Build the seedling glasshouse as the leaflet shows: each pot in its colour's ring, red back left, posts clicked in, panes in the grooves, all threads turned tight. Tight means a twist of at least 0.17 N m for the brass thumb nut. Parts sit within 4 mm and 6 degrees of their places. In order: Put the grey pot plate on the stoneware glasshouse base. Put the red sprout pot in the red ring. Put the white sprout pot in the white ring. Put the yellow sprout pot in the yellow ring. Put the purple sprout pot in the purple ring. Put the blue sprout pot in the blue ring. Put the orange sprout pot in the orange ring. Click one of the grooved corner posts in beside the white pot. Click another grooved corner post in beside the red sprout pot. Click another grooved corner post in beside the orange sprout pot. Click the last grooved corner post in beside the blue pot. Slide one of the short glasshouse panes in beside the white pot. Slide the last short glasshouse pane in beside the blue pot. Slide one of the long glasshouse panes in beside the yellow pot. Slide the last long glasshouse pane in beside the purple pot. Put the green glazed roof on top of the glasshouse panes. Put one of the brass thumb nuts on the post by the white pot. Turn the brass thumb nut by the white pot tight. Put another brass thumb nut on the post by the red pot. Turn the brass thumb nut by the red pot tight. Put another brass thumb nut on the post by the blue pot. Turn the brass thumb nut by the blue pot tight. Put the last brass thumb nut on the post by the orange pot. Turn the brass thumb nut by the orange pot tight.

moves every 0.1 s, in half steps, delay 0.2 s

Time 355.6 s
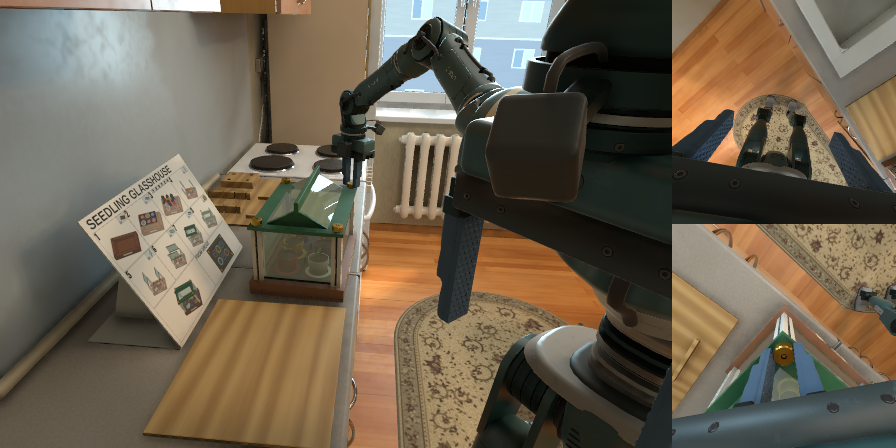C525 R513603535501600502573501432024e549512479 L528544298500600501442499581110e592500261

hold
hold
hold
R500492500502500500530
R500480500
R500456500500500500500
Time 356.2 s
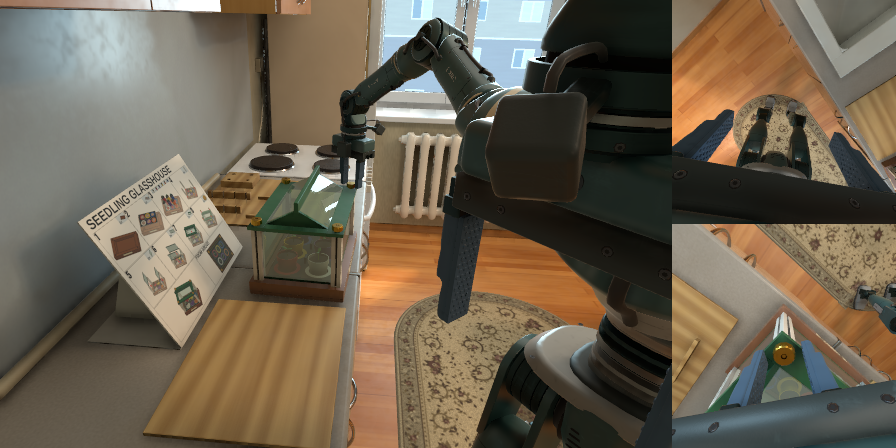C525 R513602535501600501573500432041e549512479 L528544299500600501442499581110e592500261

R500428500
R502408502
R502404500
R500420500
R500446500
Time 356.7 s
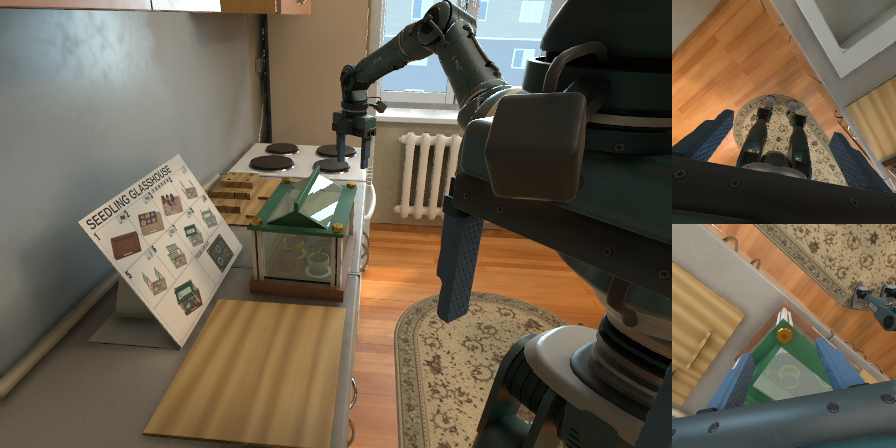C525 R513583535500600501573501431070e551503475 L528544298500600501442499581110e592500261

R500472500
R500488500
hold
hold
hold
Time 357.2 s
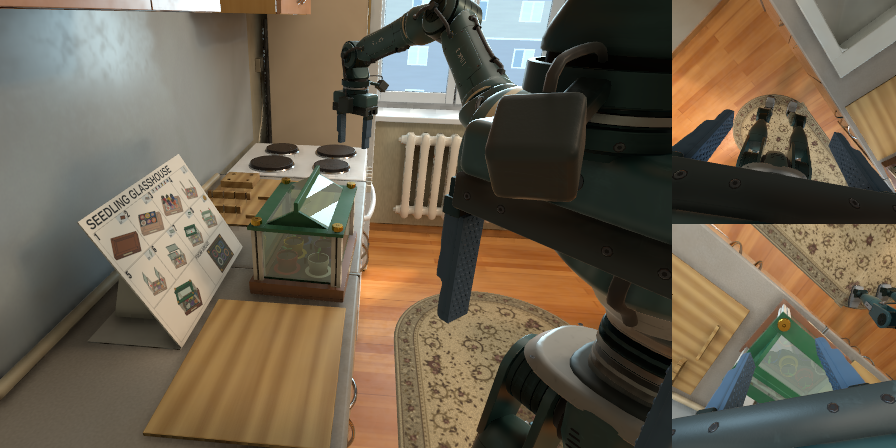C525 R513575535500600501573501431070e551500473 L528544298500600501442499581110e592500261

hold
hold
hold
hold
hold
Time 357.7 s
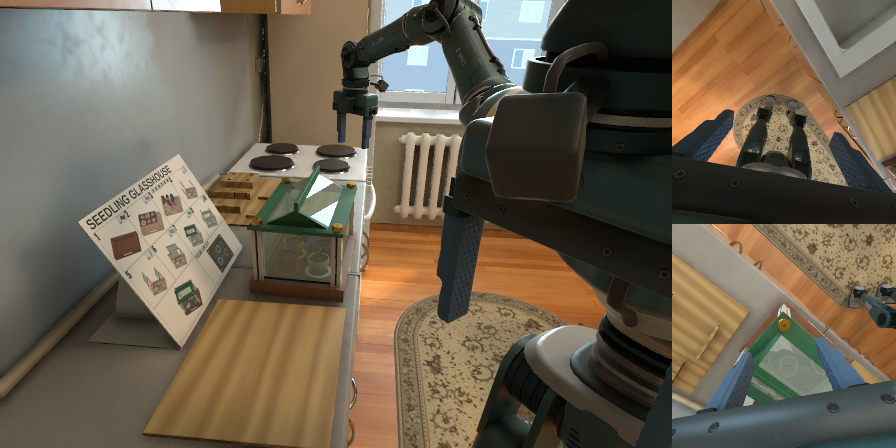C525 R513575535500600501573501431070e551500473 L528544298500600501442499581110e592500261

hold
hold
hold
hold
hold
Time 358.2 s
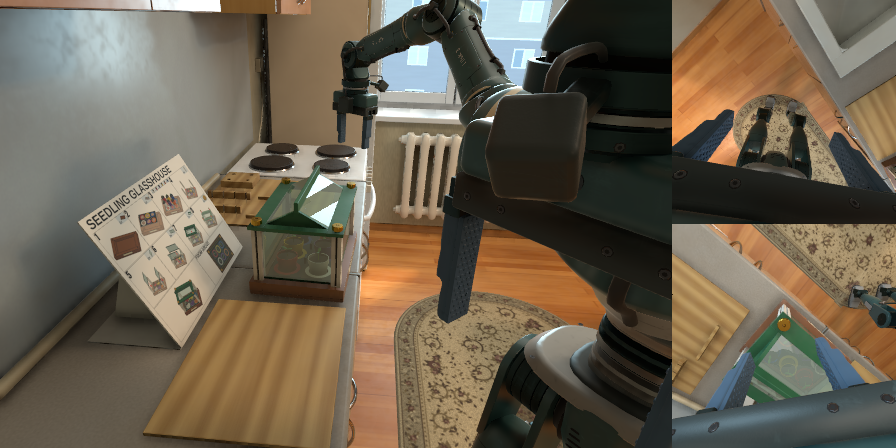C525 R513575535500600501573500431070e551500473 L528544298500600501442499581110e592500261

done
